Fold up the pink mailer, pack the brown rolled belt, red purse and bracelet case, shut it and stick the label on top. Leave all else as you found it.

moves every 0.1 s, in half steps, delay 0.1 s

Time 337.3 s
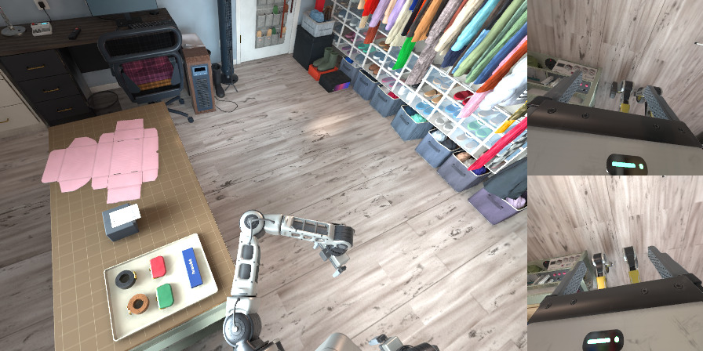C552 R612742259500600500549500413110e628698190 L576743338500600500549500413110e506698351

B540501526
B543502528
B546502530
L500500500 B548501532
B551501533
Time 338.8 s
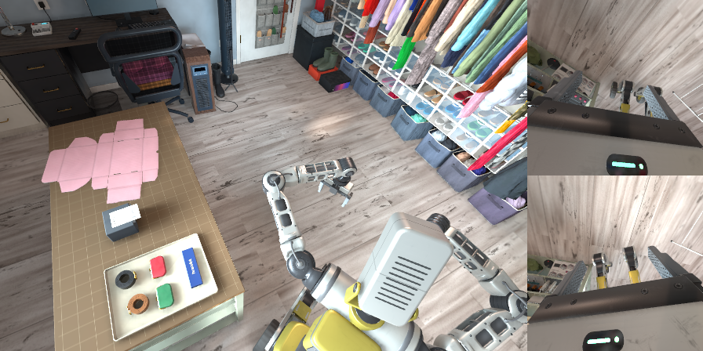C552 R658742356500600500580500441110e701698298 L593743413500600500580500441110e524698396

B571503546
B572503547
B574503548
B575503549
B575503549
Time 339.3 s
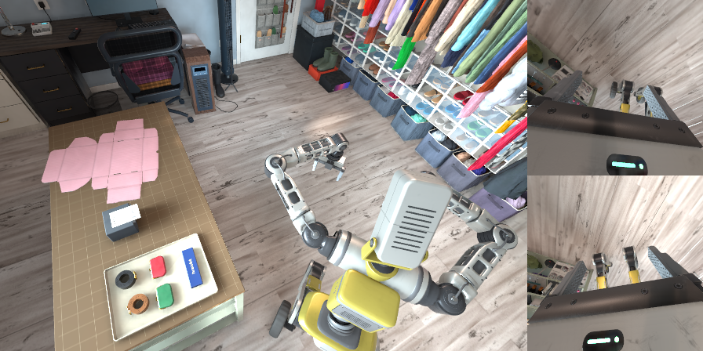C552 R665742402500600500590500456110e718698354 L591743447500600500590500456110e526698417

B575504549
L498500500 B575504549
B575503549
B575503549
B575503549
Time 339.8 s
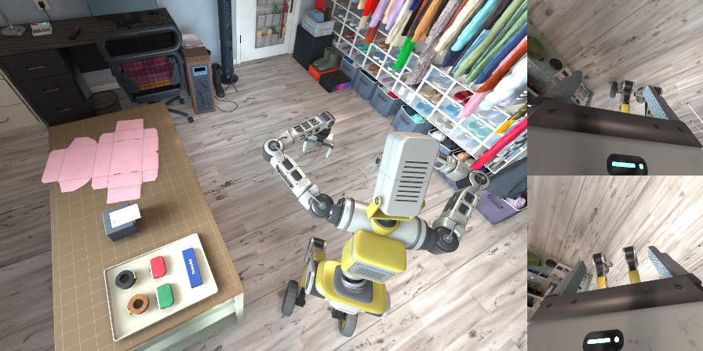C552 R663742450500600500597500474110e724698413 L582743480500600500597500474110e523698439

B575504549
R498500500 B575504549
B574503548
B573503548
B572503547
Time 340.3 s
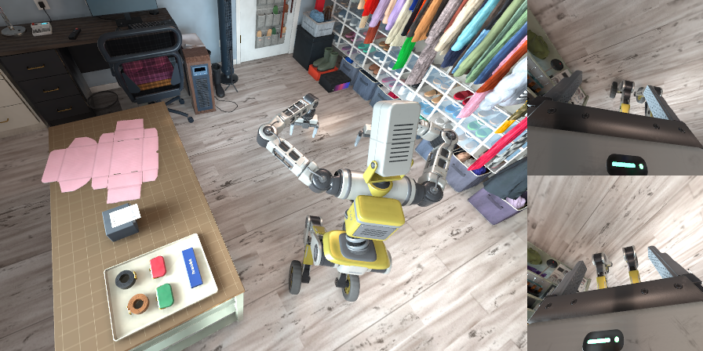C552 R651742501500600500600500494110e719698471 L565743514500600500600500494110e517698460

B571503546
B569503545
B568503545
B567503544
B565502542
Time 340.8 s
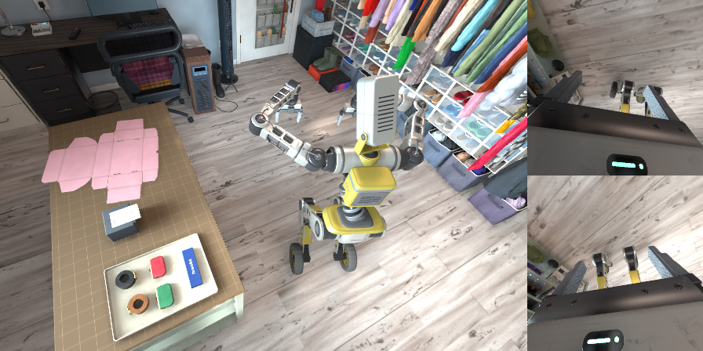C552 R634742538500600500600500510110e704698524 L547743537500600500600500510110e507698478

B563502541
B561502540
B559502539
B557502537
B554502535
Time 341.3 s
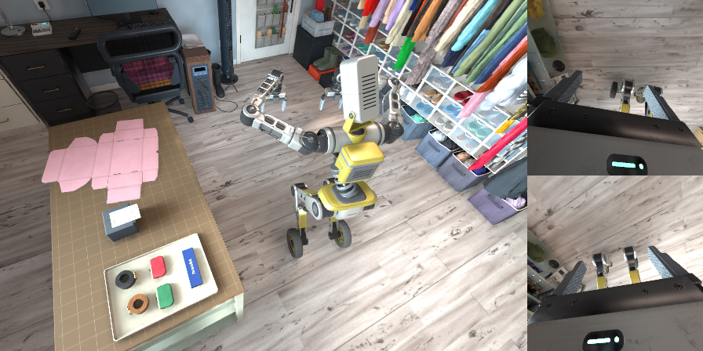C552 R611742573500600500597500526110e684698567 L526743558500600500597500526110e497698492

B552502534
B550501533
B547501531
L502500500 B544501528
B541501527
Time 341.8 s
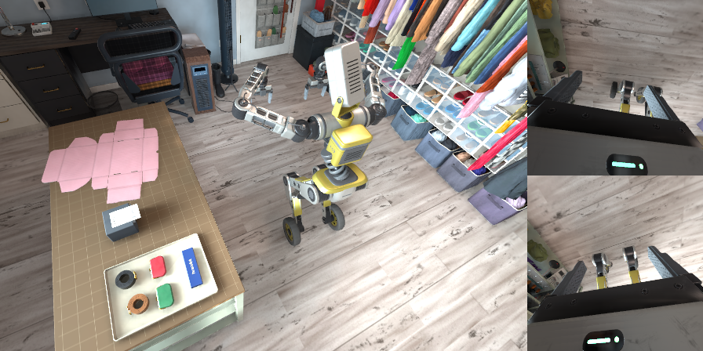C552 R593742594500600500593500536110e664698600 L510743570500600500593500536110e487698502

B538501525
R502500500 L500500500 B535501523
B533501521
B530500519
B526500517
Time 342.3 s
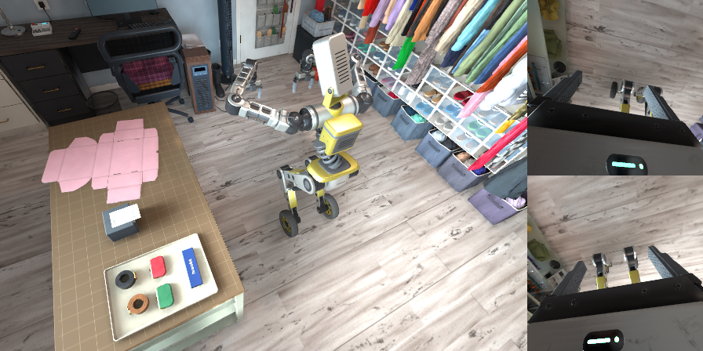C552 R576742610500600500589500545110e647698621 L495743578500600500589500545110e479698508

B522500515
L500500500 B519500513
B516500510
B513500508
B509500506
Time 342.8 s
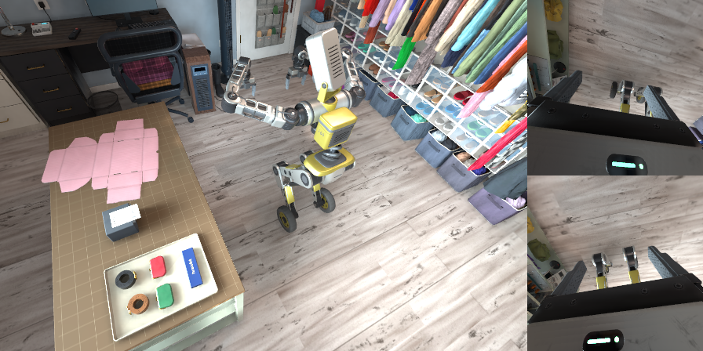C552 R568742617500600500588500548110e638698632 L488743582500600500588500548110e475698512

B506500504
hold
B502500503
B505500509
B509500517
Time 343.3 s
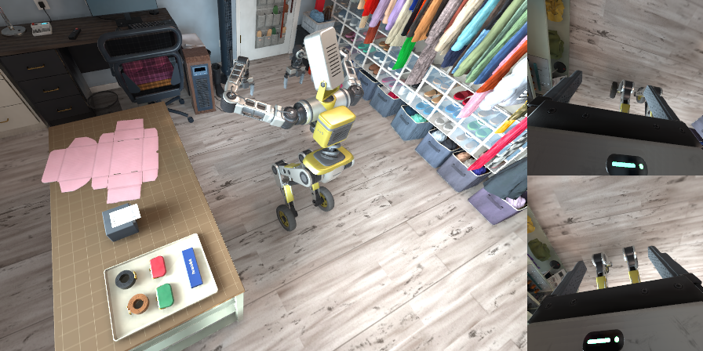C552 R564742618500600500586500551110e634698634 L486743581500600500586500551110e474698511

B513501525
B516501532
R498500500 B519501538
L500500500 B523501544
B526501550
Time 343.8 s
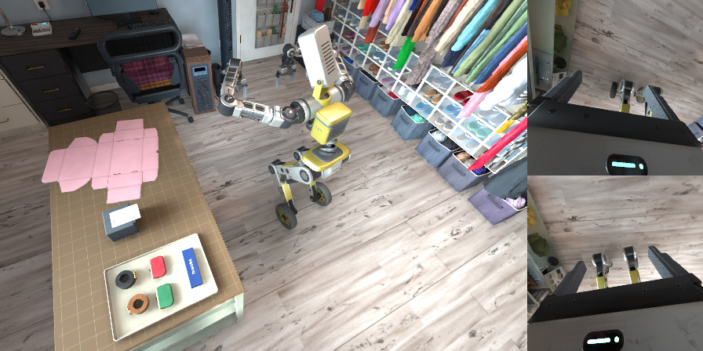C552 R548742620500600500580500561110e614698646 L475743574500600500579500561110e471698503

B529501556
L500500498 B531501561
B533502566
B536503570
B538503574
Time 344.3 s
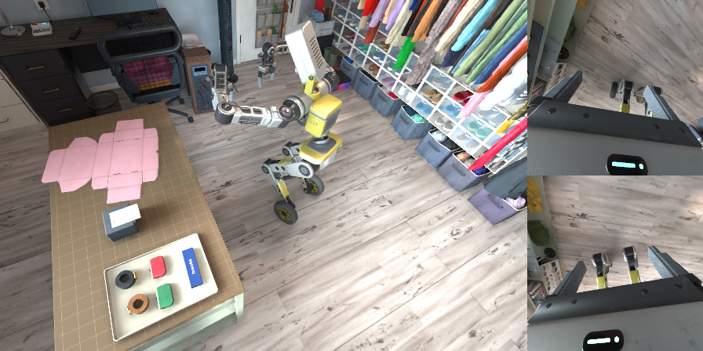C552 R516742619500600500563500578110e574698659 L456743556500600500563500578110e470699486

R498500500 B539503577
B540503579
L500500498 B541503581
B542503582
B542503583
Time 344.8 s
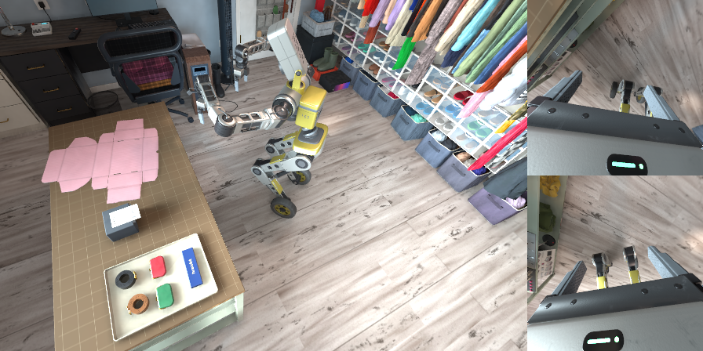C552 R477742606500600500536500593110e521698662 L439743528500600500536500593110e473699466

B542503583
B542503582
B541503581
B540503579
B539503576
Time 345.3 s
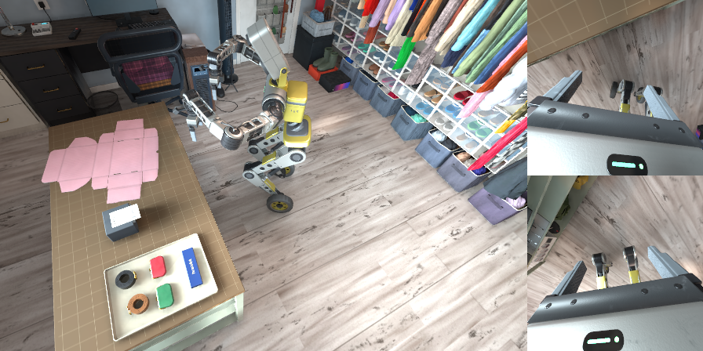C552 R443742582500600500506500600110e467698649 L431743496500600500506500600110e483699447

B537503572
B535502568
L500500500 B533502564
B530502560
B527501555
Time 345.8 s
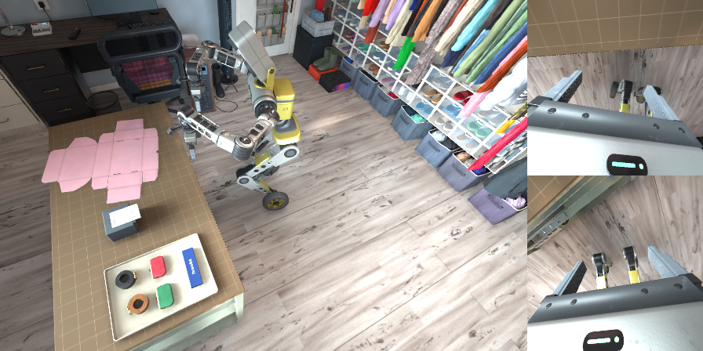C552 R420742552500600500478500598110e428698625 L432743466500600500478500598110e495699434

B524501548
B522501542
B519501536
L498500500 B515500529
R500500502 B511500521
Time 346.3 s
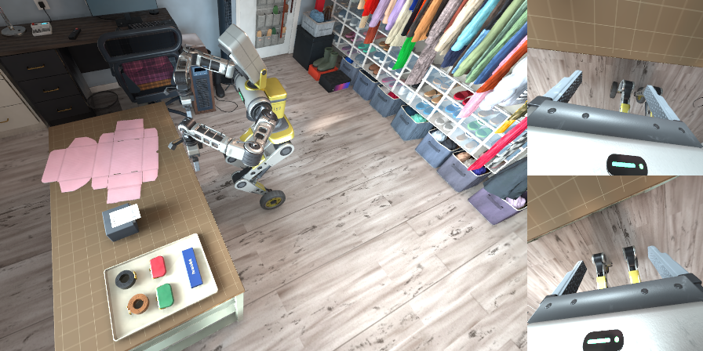C552 R413742536500600500465500594110e408698607 L436743452500600500465500594110e503699429

L500498502 B507500514
R500500502 L500500502 B503500508
hold
hold
hold
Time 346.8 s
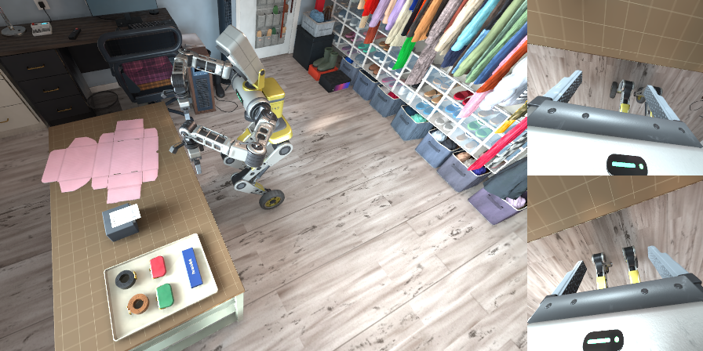C552 R412742533500600500463500593110e405698604 L437743450500600500462500593110e505698428

hold
B501500500
B510500501
B525500503
B540500505
B550500506
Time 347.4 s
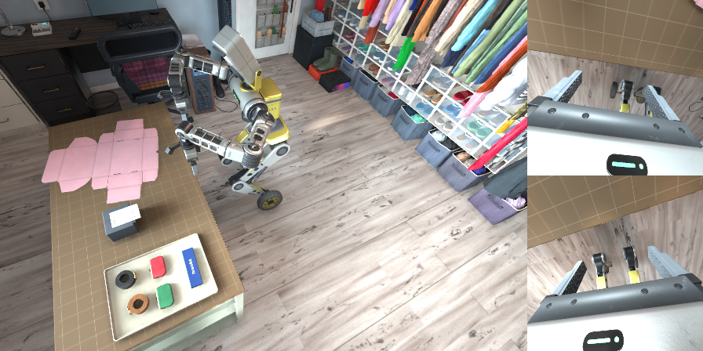C552 R400742527500600500462500592110e396698599 L427743444500600500462500592110e497698424

B553500506
B549500505
B539501504
B525501503
hold
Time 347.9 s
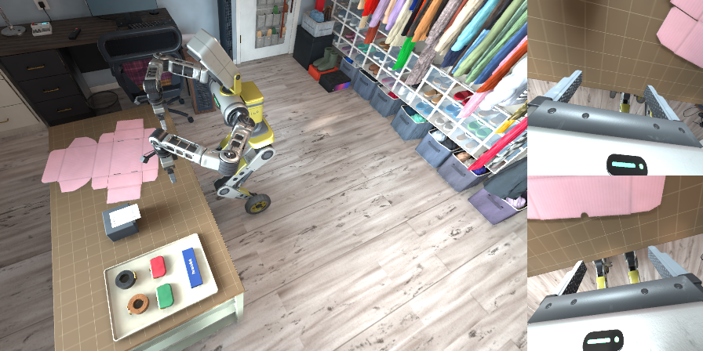C552 R381742517500600500460500592110e373698588 L409743435500600500460500592110e478698415

hold
R500500504500500500483 L500500502500500500483 B500500500
R483514515500504500500 L482514505500504500500
R467530531500506500460 L462528510500506500460
R456540548500508500460 L447538518500508500474
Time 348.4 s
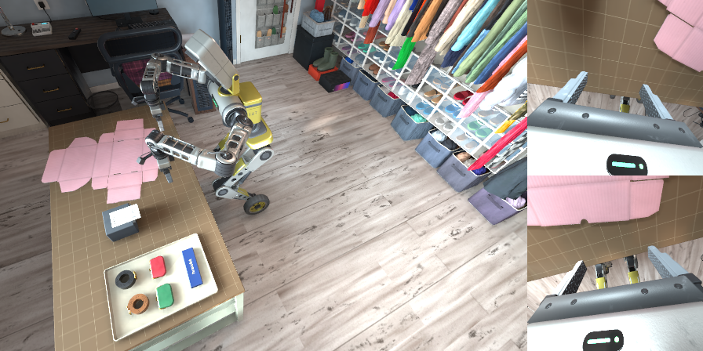C552 R377746522500600500463500593077e373700592 L403747436500600500463500593067e473699415

R448546556500510500460 L437544519500510500472
R442552558500512500470 L431550521500512500500
R444550558500512500463 L433548521500512502474
R443550560500512500500 L433548519500512502500
R444548556500510502485 L435546519500512502486
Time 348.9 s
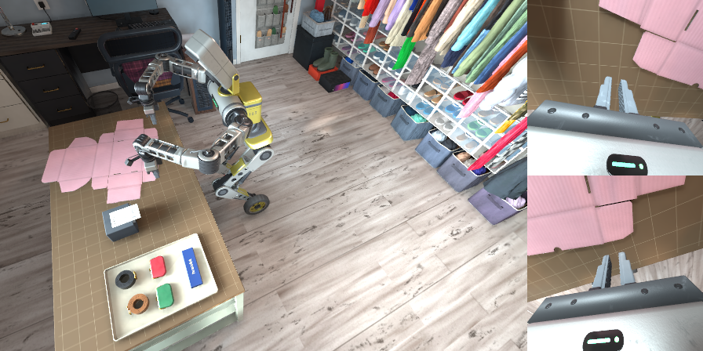C552 R361760538500600500474500596000e374709607 L385760442501600500474500596000e456703421

R454540546500508502500 L447538518498510502500
R469528535500508500500 L461528512498506502500e467504521
R483516519 L480514505
R494506506
hold
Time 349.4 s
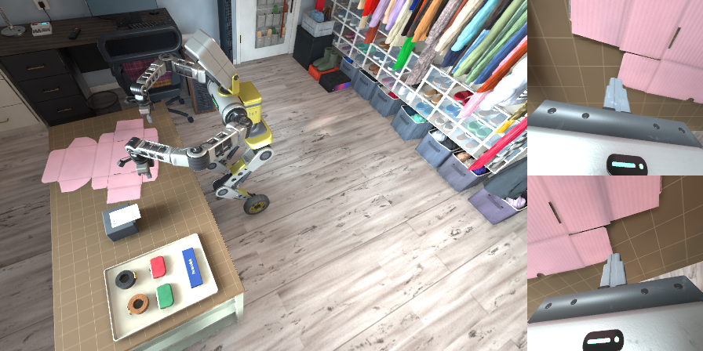C552 R355766544500600500478500597000e375712613 L378765444500600500477500597000e448705426

L500500500
R498502500 L498502500
R488516501 L490518492
R480534503 L481534485500502500500
R482542501 L483542487
R492540500 L492540494
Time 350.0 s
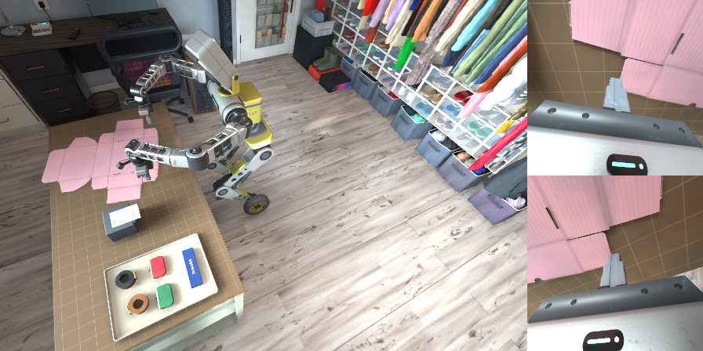C552 R352770545500600500478500597000e375715613 L375770442500600500478500598000e445708427

R496532500e498508498 L498532498
R500524500e500502500 L498524500
R500512500 L500514500
hold
hold
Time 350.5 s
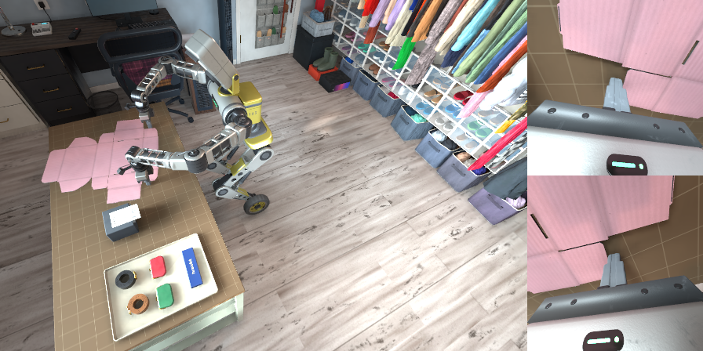C552 R351776544500600500478500597000e375716612 L375776442499600500478500598000e445711427

R502502492 L500500506
R503498486 L497498512
R503492488 L497490512
R502482494 L498482508
R502470490 L497470512502500500500
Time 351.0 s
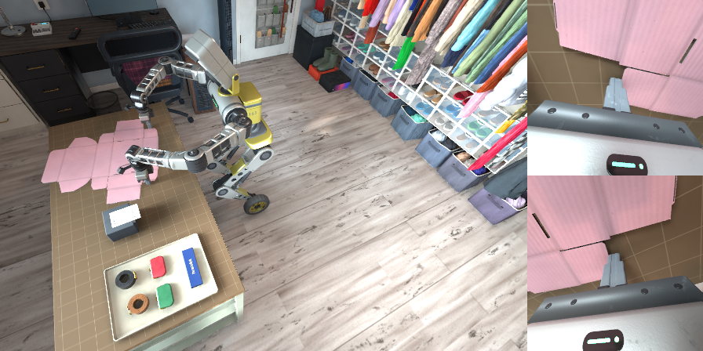C552 R352776543500600501478499598000e375715611 L375775443500600499478501597000e444710427

R503462486 L497464516
R505458478 L495458524
R507458470 L493458532
R510462458 L490464542e489478514
R512472448 L488474552e481480519
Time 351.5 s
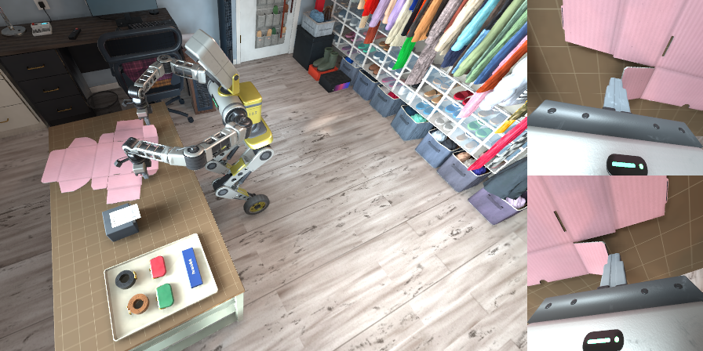C552 R352765539500600501478499598000e373711607 L374765447500600499477501597000e443705429

R515486439 L485488563e475492523
R515502431 L483504571e475498525
R515508437 L485516567
R515516441 L487518562
R510530450 L490530552
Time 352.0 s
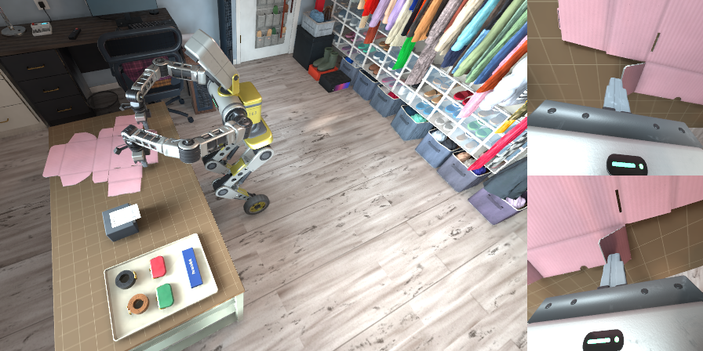C552 R356763523500600500478500597000e371710592 L370763463500600499478501597000e436704436

R508538460 L490536540
R507536472 L493538528
R505532482 L495534516
R502528490 L498526510
R500522496 L498520506
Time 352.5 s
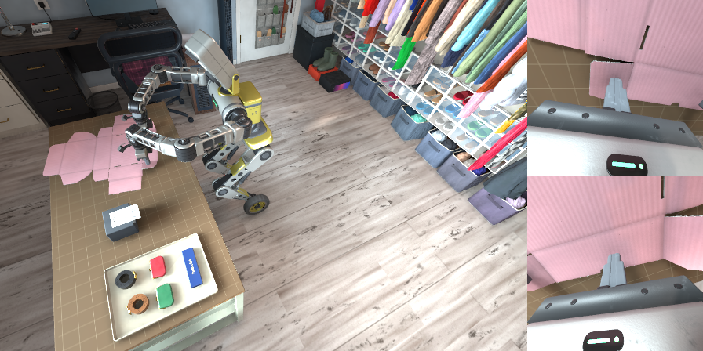C552 R358773515500600500478500597000e371715586 L368773471500600500478500597000e432709440

R500510498 L500512502
R500498500 L500500498
R497476512 L503476488
R495452524 L505452476e517470487
R492440536 L509440466
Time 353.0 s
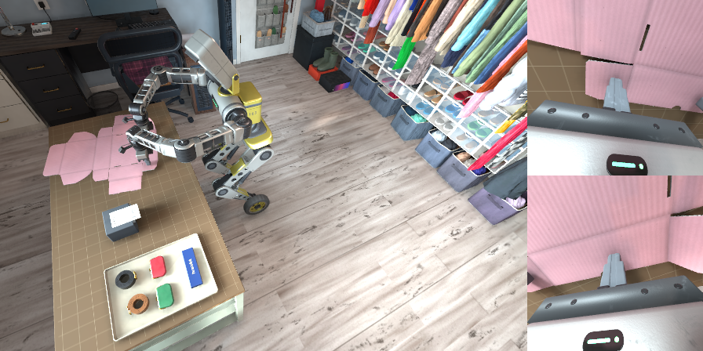C552 R358771516500600500478500597000e371713588 L368771470500600500478500597000e433706438

R492438540 L510438460
R491442534 L507442466
R495448522500500500536 L505448478500500500536
R498468510 L502468490
R500490500 L500490498
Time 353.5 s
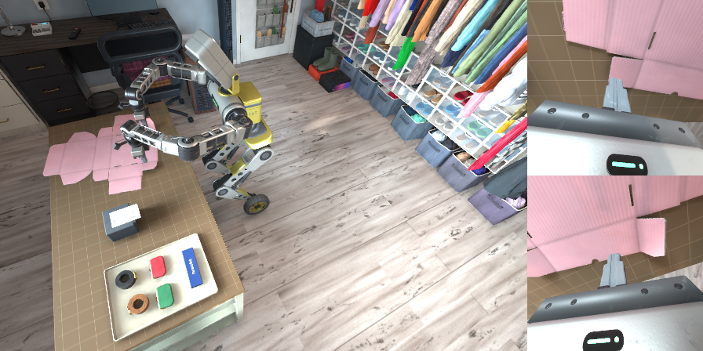C552 R356755524500600499478501597034e372707595 L370755462499600500478500597036e437700435

R500516496 L500516504
R500532496502500500494 L500532504500500500494
R500538496 L498538504
R502536496 L498536504
R502524498 L500524504
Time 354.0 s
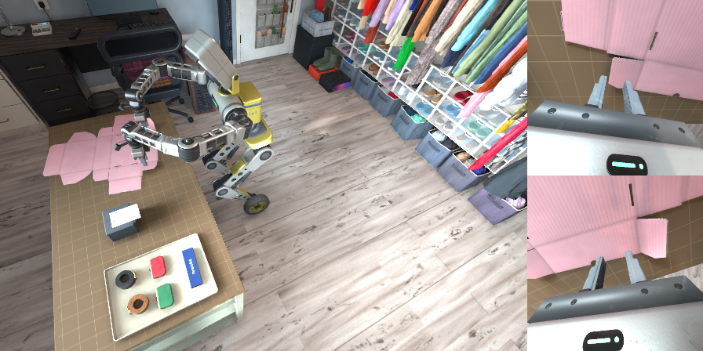C552 R356762523500600500478500597036e371710594 L370762463500600500478500597030e437704435

hold
R500500500
R500500500500500500470 L500500500500500500470
hold
hold
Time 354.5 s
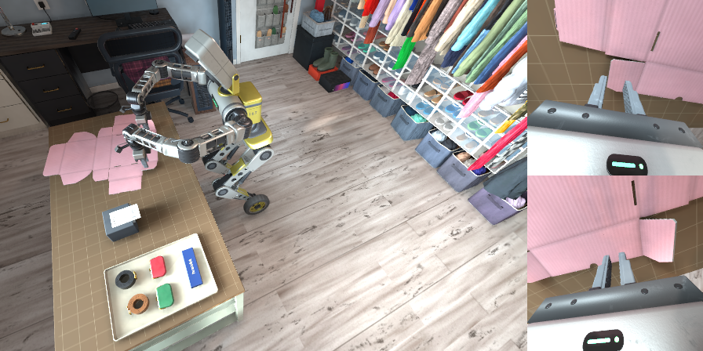C552 R356764523500600500478500597000e371711594 L370764463499600500478500597006e437705435

hold
hold
hold
R500500500500500500530 L500500500500500500530
hold
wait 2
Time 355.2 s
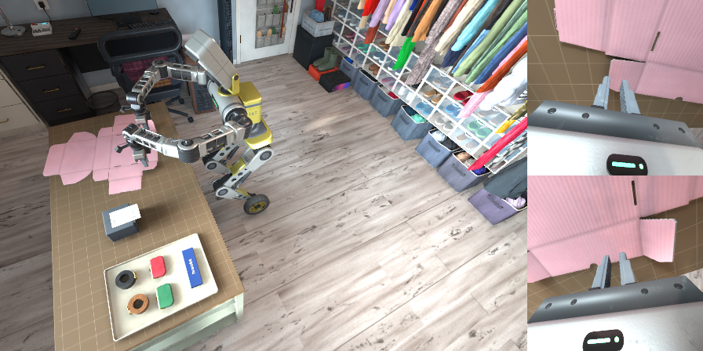C552 R356764523500600500478500597030e371711594 L370764463499600500478500597030e437705435

R500490500 L500492500e500490502
R500476500 L500476500e500482504
R496462508498500500506e504474510 L498462506500500500506
R489454524e505472522 L495454518
R482464543500498500500 L490462536500498500500
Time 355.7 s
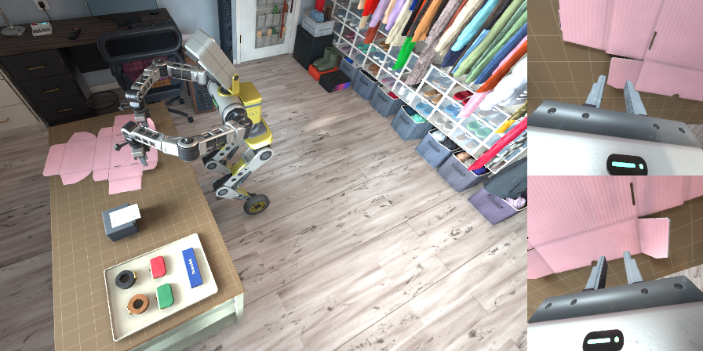C552 R356757524500600500478500597036e372706596 L370758464499600500478500597036e436700437

R476488559500496500500 L486486555500496500500
R476504557500496500500 L484502555500494500500
R482506541502496500500 L488506538
R491510520 L495512520
R496526504 L498526510
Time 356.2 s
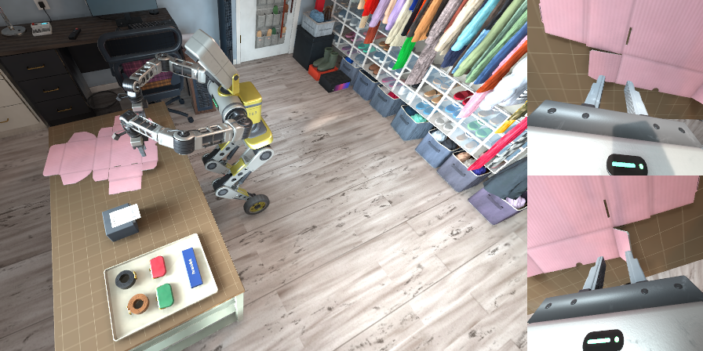C552 R350755537500600500474500597036e373707605 L366755476499600500474500597036e431700443

R500536498500500500494 L498538506500500500494
R502540496 L498540504
R502532496 L500530502
R500516496
R500504498 L500502500
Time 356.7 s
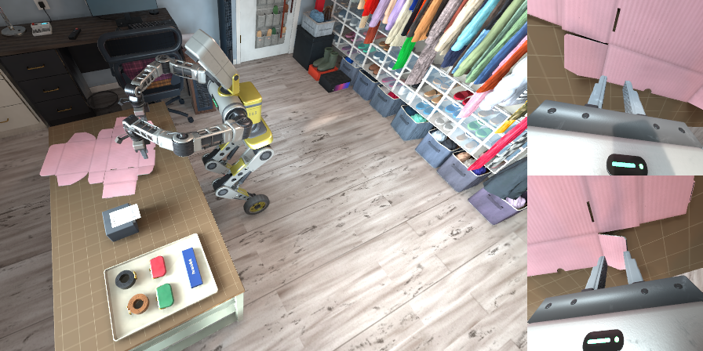C552 R350763537500600500474500597030e373711605 L366763477500600500474500597030e430704443

hold
R500500500500500500470 L500500500500500500470
hold
hold
hold
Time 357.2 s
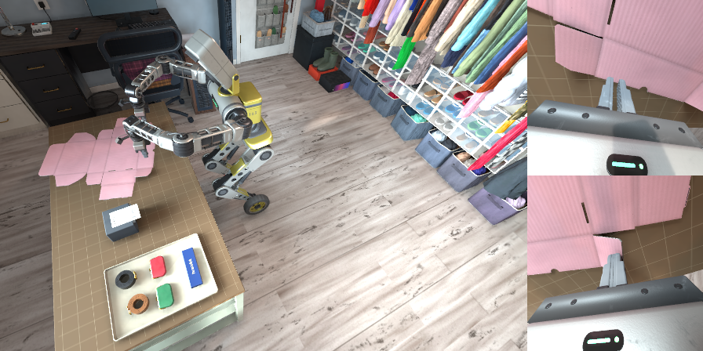C552 R350764537500600500474500597000e373711605 L366763477499600500474500597000e430704443

hold
hold
R500500500500500500530 L500500500500500500530
hold
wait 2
R498492500 L500492500e500490502
